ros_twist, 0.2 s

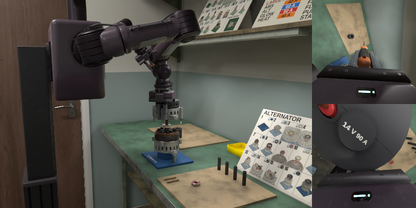R 414 10 228, 1 1 -100, 70 -71 1, 15. L 514 312 437, 64 0 -77, 72 -34 60, 32. Base. Camera -87 -1055 494, 40 90 -17, 91 -40 0

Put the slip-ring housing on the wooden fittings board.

right_twist: {linear: {x: 0.003, y: 0.007, z: -0.002}, angular: {x: 0.00, y: 0.00, z: 0.00}}
right_gripper: {position: 0.000}
left_twist: {linear: {x: 0.000, y: 0.000, z: 0.000}, angular: {x: 0.00, y: 0.00, z: 0.00}}
left_gripper: {position: 0.023}
cmd_vel: {linear: {x: 0.000, y: 0.000}, angular: {z: 0.00}}
